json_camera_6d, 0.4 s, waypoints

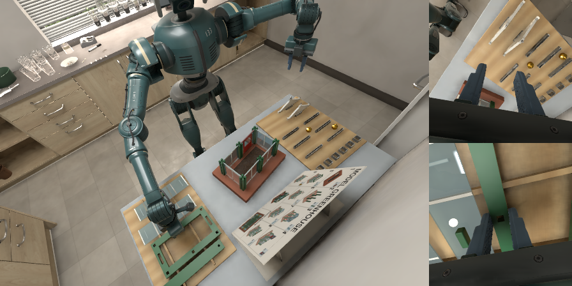R -144 331 780, 13 58 81, 59 61 -53, 24. L 352 -328 853, 13 57 81, 88 31 -36, 40. Base. Camera 1641, -13 -57 -81
{"right": {"position": [-0.144, 0.331, 0.780], "rotation": [0.799, -0.542, 0.260, 0.587, 0.611, -0.532], "gripper": 0.024}, "left": {"position": [0.352, -0.328, 0.853], "rotation": [0.464, -0.757, 0.461, 0.876, 0.315, -0.365], "gripper": 0.040}, "base": [0.000, 0.000, 0.000]}

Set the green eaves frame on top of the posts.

{"right": {"position": [-0.143, 0.262, 0.710], "rotation": [0.794, -0.546, 0.267, 0.594, 0.606, -0.529], "gripper": 0.001}, "left": {"position": [0.352, -0.328, 0.853], "rotation": [0.463, -0.757, 0.460, 0.876, 0.315, -0.365], "gripper": 0.040}, "base": [0.000, 0.000, 0.000]}
